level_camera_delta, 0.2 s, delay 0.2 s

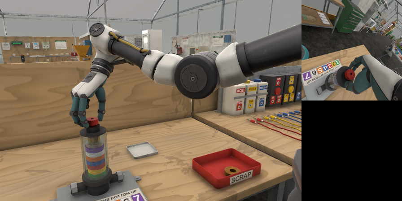R -173 198 567, 0 100 0, -57 0 -82, 42, tips 15 18 124, 24 75 126, 6 76 125, -10 40 66, -21 39 59. Base. Camera 413, 0 24 97, 100 1 0

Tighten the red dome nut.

R502499500500497500499t500500500i500500500m501500500r500500500l500500500 B500500500
